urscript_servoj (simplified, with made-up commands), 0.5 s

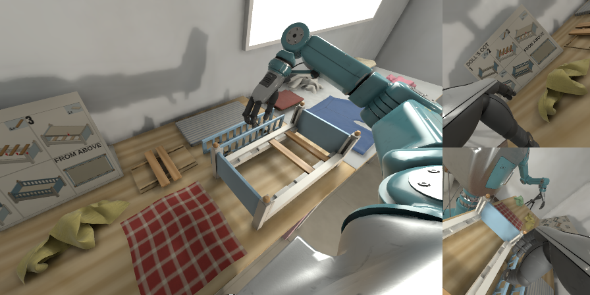R joints 67 70 -41 85 114 -98 -74, 450 -403 973, 0 0 -100, 0 100 0, 39, tips 15 20 124, 21 74 126, 4 74 125. L joints 32 56 -14 130 46 -90 40, 472 311 921, 0 0 -100, -100 0 0, 96, tips 15 12 123, 21 -106 124, 4 -106 125. Torso joints 248. Base. Head -35 46. Camera 158 -47 1303, 57 -40 -72, -58 -81 0
right: servoj([1.1641, 1.2247, -0.7100, 1.4846, 1.9923, -1.7135, -1.2875])
right: rq_move(152)
right: set_thumb([0.015, 0.020, 0.124])
right: set_index([0.021, 0.074, 0.126])
right: set_middle([0.004, 0.074, 0.125])
left: servoj([0.5544, 0.9835, -0.2412, 2.2698, 0.7961, -1.5702, 0.6910])
left: rq_move(0)
left: set_thumb([0.015, 0.012, 0.123])
left: set_index([0.021, -0.106, 0.124])
left: set_middle([0.004, -0.106, 0.125])
set_torso([0.248])
set_base([0.000, 0.000, 0.0000])
set_head([-0.6193, 0.7989])

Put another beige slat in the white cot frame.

right: servoj([1.2930, 0.9475, -0.7602, 1.4182, 1.8451, -1.6959, -1.1178])
left: servoj([0.5526, 0.9836, -0.2404, 2.2694, 0.7967, -1.5686, 0.6907])
set_head([-0.6204, 0.7996])
